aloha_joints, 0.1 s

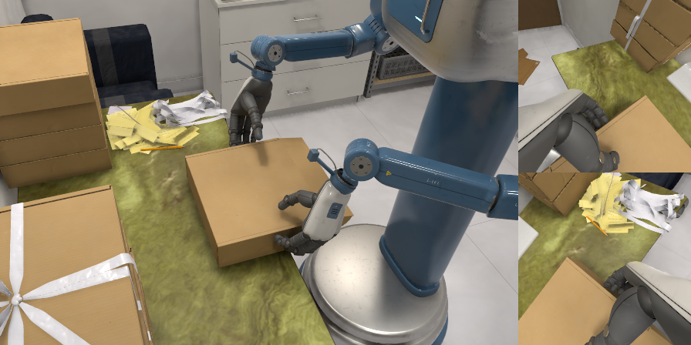R joints -22 19 0 122 31 -76 96, 467 -220 135, 20 80 -56, 27 -60 -76, 127, tips 21 -8 176, 30 140 178, 5 141 178, -18 141 173, -40 141 149. L joints -19 19 -30 121 -10 -70 127, 469 94 108, 40 -62 -68, -31 -79 54, 65, tips 21 -23 176, 30 -109 178, 5 -110 178, -18 -110 173, -39 -113 155. Torso joints 610. Camera 822 816 1019, -27 -69 -68, -94 33 3
[-0.327, 0.336, -0.516, 2.120, -0.182, -1.223, 2.222, 0.48, 0.021, -0.023, 0.176, 0.030, -0.109, 0.178, 0.005, -0.110, 0.178, -0.018, -0.110, 0.173, -0.039, -0.113, 0.155, -0.389, 0.326, 0.005, 2.122, 0.539, -1.330, 1.670, 0.93, 0.021, -0.008, 0.176, 0.030, 0.140, 0.178, 0.005, 0.141, 0.178, -0.018, 0.141, 0.173, -0.040, 0.141, 0.149, 0.610]

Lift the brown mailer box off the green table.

[-0.331, 0.333, -0.517, 2.097, -0.171, -1.187, 2.223, 0.37, 0.021, -0.023, 0.176, 0.030, -0.104, 0.178, 0.006, -0.100, 0.176, -0.018, -0.111, 0.173, -0.039, -0.113, 0.155, -0.394, 0.319, 0.002, 2.097, 0.566, -1.298, 1.646, 0.82, 0.022, -0.008, 0.177, 0.030, 0.133, 0.179, 0.005, 0.133, 0.179, -0.018, 0.141, 0.173, -0.040, 0.141, 0.150, 0.610]
